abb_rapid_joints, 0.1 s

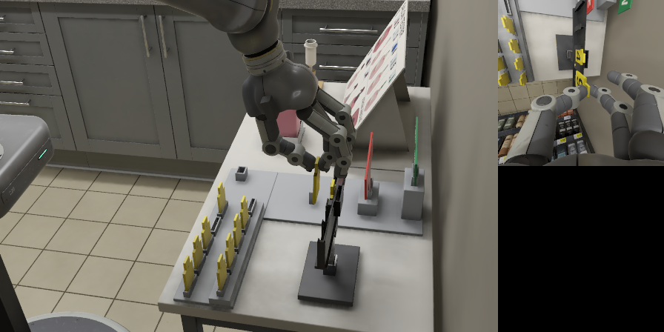R joints 23 26 25 87 -27 59 -9, 725 -41 291, 32 3 -95, 94 -7 32, 0, tips 0 0 171, 30 54 178, 0 21 181, -30 54 178. Torso joints 737. Base. Camera 813 -834 835, -19 80 -57, 98 19 -6
MoveAbsJ [23.4,26.3,25.4,86.8,-27.0,59.1,-8.6], vmax, fine, tool0;
g_MoveTo 0.0;
Set_thumb [0.0,-0.3,171.0];
Set_index [30.3,54.3,178.0];
Set_middle [0.0,21.3,181.3];
Set_ring [-30.3,54.1,177.8];
Set_torso [736.9];
Set_base [0.0,0.0,0.0];

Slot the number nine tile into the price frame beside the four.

MoveAbsJ [22.9,29.1,24.6,83.6,-27.8,59.2,-9.1], vmax, fine, tool0;
Set_thumb [0.0,1.8,170.3];
Set_index [30.3,55.0,178.0];
Set_middle [0.0,12.0,178.4];
Set_ring [-30.3,54.3,177.8];
Set_base [0.1,0.0,0.0];
